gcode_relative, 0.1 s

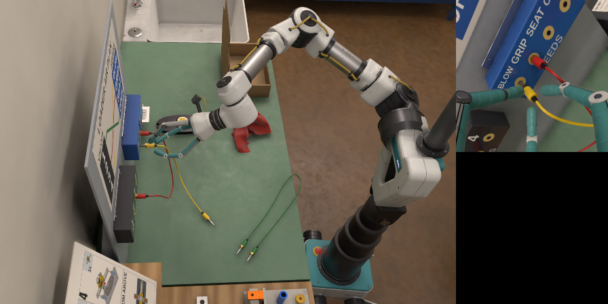R 776 -15 256, 84 9 -54, -54 -6 -84, 27, tips 0 -19 199, 18 10 199, -17 10 199. Camera 591 759 1314, -3 -59 -81, -100 -6 7

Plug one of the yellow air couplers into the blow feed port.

G91 G1 X0.0 Y0.0 Z0.0 A0.0 B0.0 C0.0 S27.2
